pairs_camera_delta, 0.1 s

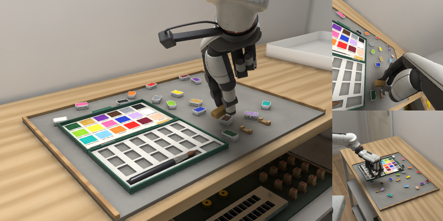R 127 -18 676, 25 83 50, -10 -49 87, 12, tips 21 49 176, 34 85 178, 9 80 177, -14 59 84, -31 58 76. Base. Camera 339, -1 -91 -41

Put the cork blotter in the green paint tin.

position x=-22 y=+27 z=-43 rotation rx=-0.3 ry=-6.5 rz=-6.2 grip=-12 thumb thumb_x=+1 thumb_y=+4 thumb_z=-2 index index_x=-1 index_y=-3 index_z=-1 middle middle_x=-1 middle_y=+0 middle_z=+0 ring ring_x=+0 ring_y=+0 ring_z=+0 little little_x=+1 little_y=-1 little_z=+0 | base forward=+0 left=+0 turn_left=+0.0
